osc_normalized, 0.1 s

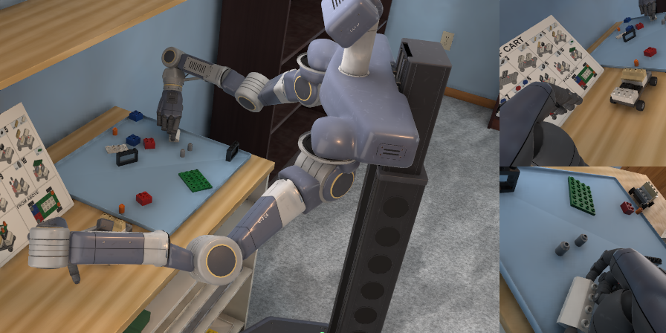R 476 -459 20, 0 2 -100, -8 100 2, 40, tips 15 8 116, 15 84 115, 7 43 74, -10 40 66, -21 39 60. L 583 336 170, -11 -33 -94, -50 83 -24, 96, tips 15 12 123, 21 -106 124, 4 -106 125, -13 -107 122, -28 -104 102. Base. Camera 258 1388 1098, -1 -85 -53, -99 -5 11

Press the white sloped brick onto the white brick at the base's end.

[0.000, 0.000, 0.000, 0.000, 0.000, 0.000, 0.48, 0.001, 0.026, 0.003, 0.006, -0.019, -0.002, 0.000, -0.001, -0.011, 0.000, 0.000, -0.012, 0.000, 0.006, -0.006, 0.000, 0.000, 0.000, 0.000, 0.000, 0.000, -1.00, 0.000, 0.000, 0.000, 0.000, 0.000, 0.000, 0.000, 0.000, 0.000, 0.000, 0.000, 0.000, 0.000, 0.000, 0.000, 0.000, 0.000, 0.000]
